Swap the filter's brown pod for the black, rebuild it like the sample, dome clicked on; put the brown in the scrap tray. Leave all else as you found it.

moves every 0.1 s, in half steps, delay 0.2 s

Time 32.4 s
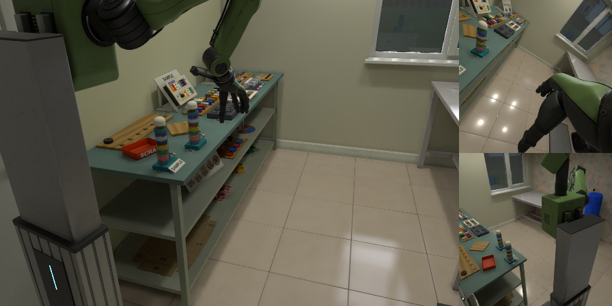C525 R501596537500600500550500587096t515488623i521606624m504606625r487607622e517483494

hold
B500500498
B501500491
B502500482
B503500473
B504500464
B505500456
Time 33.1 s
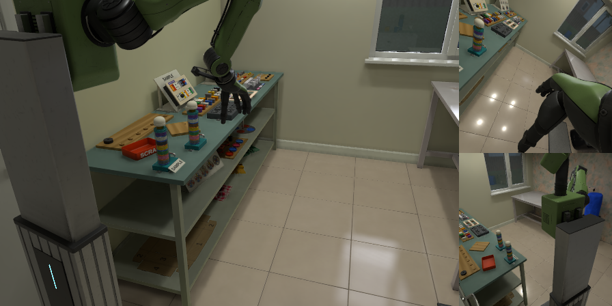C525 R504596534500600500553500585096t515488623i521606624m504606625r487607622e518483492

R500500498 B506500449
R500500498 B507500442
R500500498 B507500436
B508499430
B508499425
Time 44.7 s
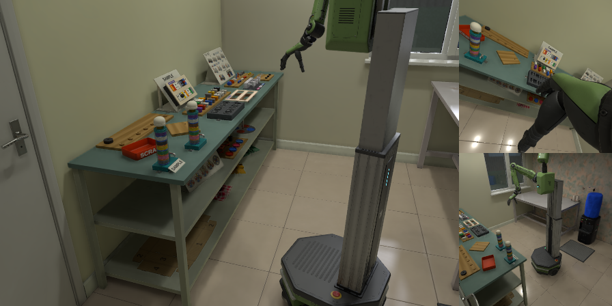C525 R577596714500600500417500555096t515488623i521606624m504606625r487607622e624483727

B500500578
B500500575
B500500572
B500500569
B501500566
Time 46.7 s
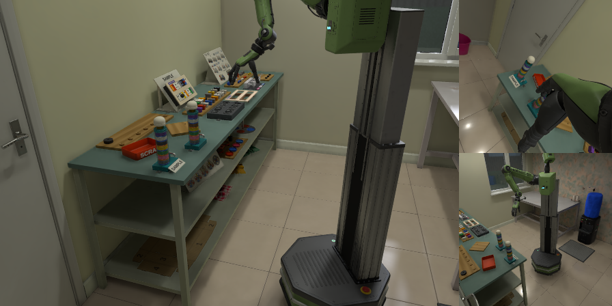C525 R517596652500600500401500485096t515488623i521606624m504606625r487607622e541483691

hold
E489498
E467494
E436489
E404484
E376480
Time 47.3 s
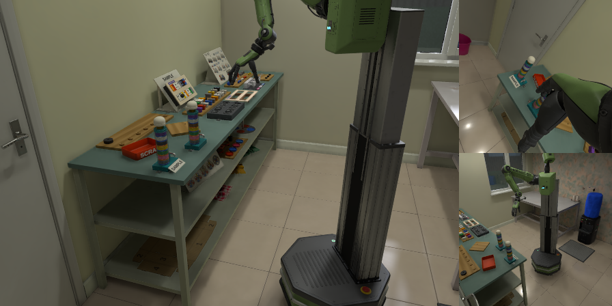C525 R517596652500600500401500485096t515488623i521606624m504606625r487607622e541483691

E356476
E344474
E343474
E351475
E369478
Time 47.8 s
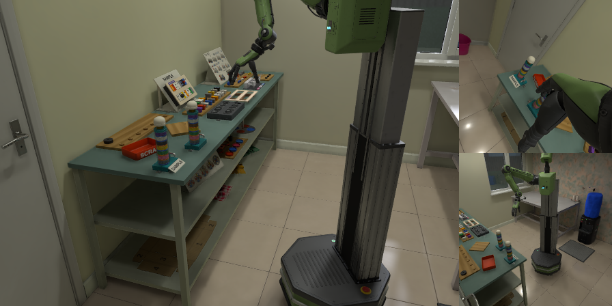C525 R517596652500600500401500485096t515488623i521606624m504606625r487607622e541483691

E396483
E429488
hold
hold
hold
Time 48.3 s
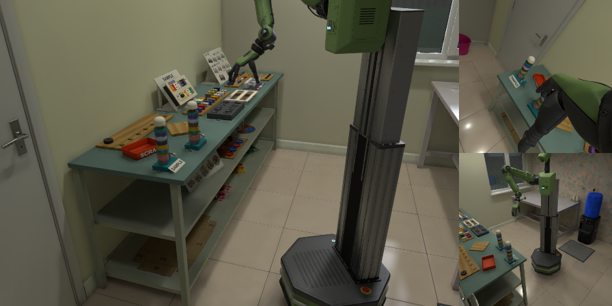C525 R517596652500600500401500485096t515488623i521606624m504606625r487607622e541483691

hold
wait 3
R500502500
R500508500e500508500
R500520500e500520500
R500532500e500532500
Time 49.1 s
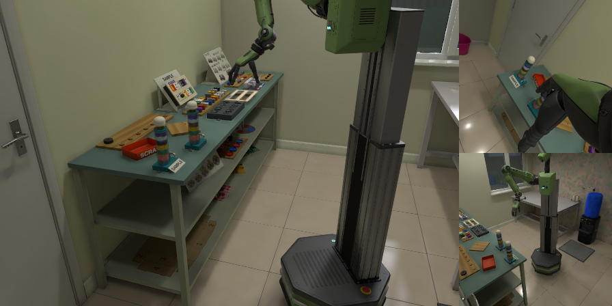C525 R517596652500600500401500485096t515488623i521606624m504606625r487607622e541483691

R500542500e497540495
R499550498e492544491
R501556497e488548484
R501556497e490548487
R502548499e499546498
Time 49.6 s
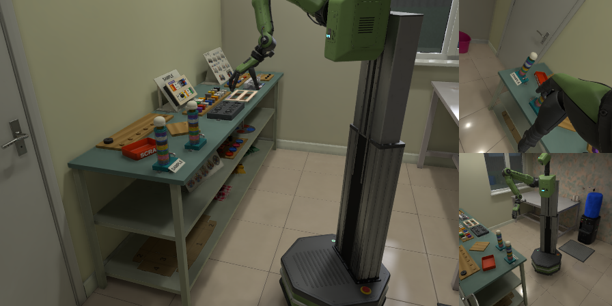C525 R517605652500600500401500485096t515488623i521606624m504606625r487607622e540492690

R500548500e500546500
R500546500e500546500
R502546499e500544500
R501548497e499546498
R499548498e499546498
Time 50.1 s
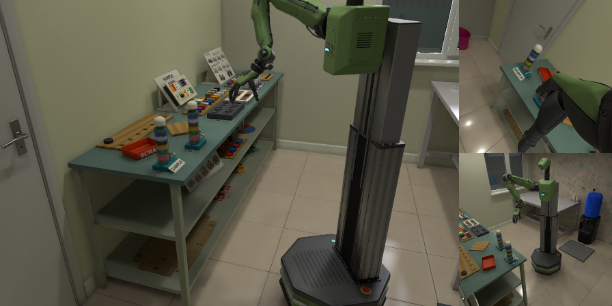C525 R517618652501600501401501485096t515488623i521606624m504606625r487607622e539505689

R500548500e500546500
R502548499e500546500
R502548499e499546498
R500546500e500546500
R499546498e501544502
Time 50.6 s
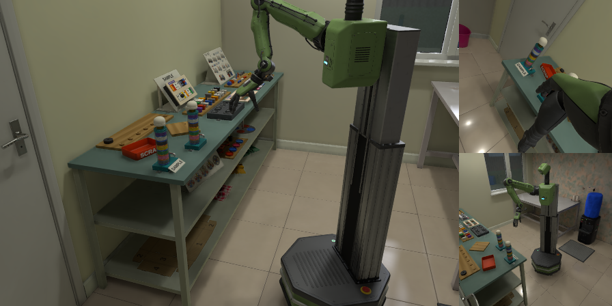C525 R517631652501600501401501485096t515488623i521606624m504606625r487607622e539517689

R500546500e500544500
R502546499e501546502
R502540499e507544508
R500530500e509536511
R500518500e507522508
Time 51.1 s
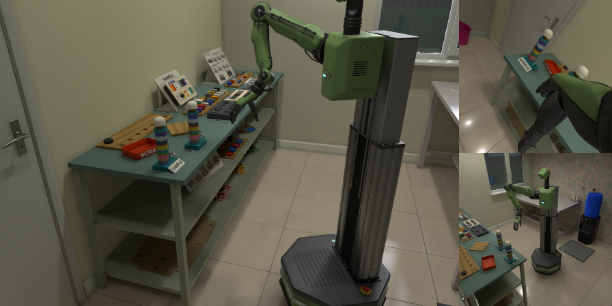C525 R517643652501600501401501485096t515488623i521606624m504606625r487607622e540530689

hold
hold
hold
hold
Ri501500500r500489501
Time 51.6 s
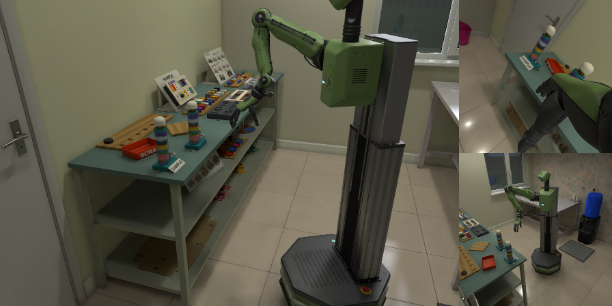C525 R517647652500600500401500485096t515488623i521606624m504606625r487607622e541535691

Ri502500500m501500500r500458494
Rm502500500r502436467
Ri502500500m502500500r503448447
Rr502476456
Rr501496478
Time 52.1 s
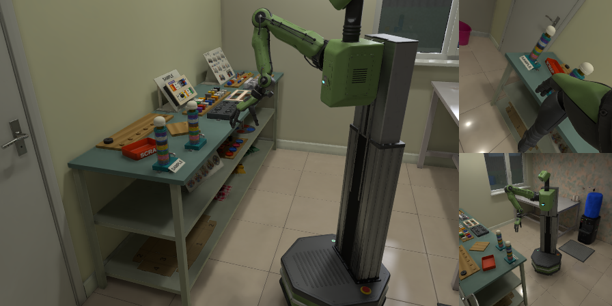C525 R517647652500600500401500485096t515488623i523605624m505606625r488551604e541535691

Rr500499493
Rt500501500i500499500m500499500r500500495
R494496506499502503500t500509501i500488501m500491500r500501496
R487492517500502507500t500511501i500485501m500488500
R479484538499506514500t500514501i500487500m500488500
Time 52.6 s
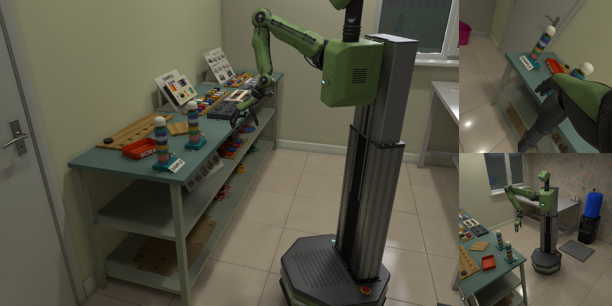C525 R517647652500600500401500485096t515489623i524604625m506606625r490539567e541535691

R472474559497512523500t500506500i500496500m500495500
R470472570496514528500t500505500i500498500m500495500
R474476569499516529500t500505500i500498500m500498500
R479480562500518528500t500502500i500499500m500498500
R483484550502518527500m500498500
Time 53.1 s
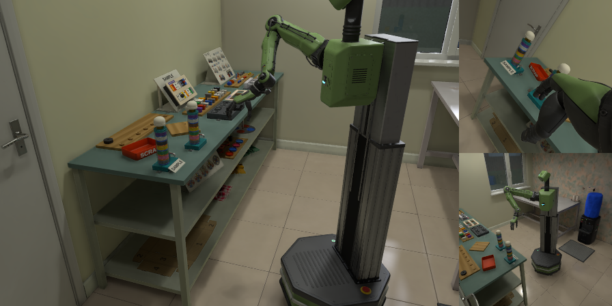C525 R509641667479598499402479495072t515504624i524589625m506591625r490540566e566550718

R484490543503518524500
R481492535504520521500
R473490525504522521500
R458484519504526519500
R439478518506528513500
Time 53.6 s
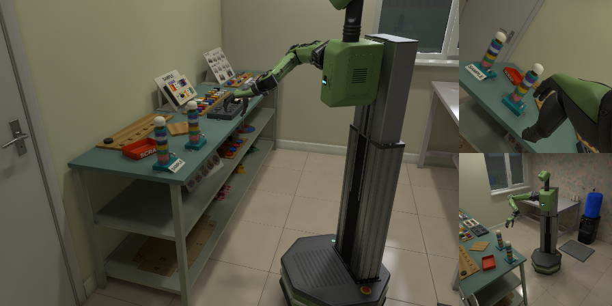C525 R504638678461592506409461510070t515505624i524589625m506590625r490540566e590580728

R420472523506532506500
R408466530503532498500
R401464534499532491500
R402464536493530485500
R410468524488524479500
